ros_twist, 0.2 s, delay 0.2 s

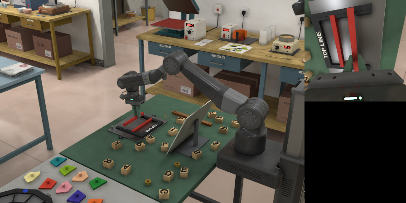R 745 -10 49, -18 2 -98, 98 0 -18, 15. Base. Camera -433 1418 1024, 54 -72 -43, -81 -59 -2

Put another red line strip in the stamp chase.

twist: {linear: {x: -0.003, y: 0.005, z: -0.003}, angular: {x: 0.00, y: 0.00, z: 0.00}}
gripper: {position: 0.007}
cmd_vel: {linear: {x: 0.000, y: 0.000}, angular: {z: 0.00}}
